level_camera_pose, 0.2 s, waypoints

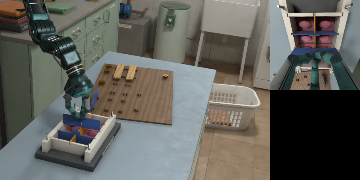R -141 681 1178, 5 100 7, -69 -1 72, 1, tips 0 -7 151, 6 4 151, -10 6 153. Base. Camera 800, 3 44 90, 100 -8 0
R465670545505600507431499572001t500500500i500500500m500500500 B500500500

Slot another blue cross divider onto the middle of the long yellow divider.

R465672544502600508431496572001t500511494i486492491m518490489 B500500501
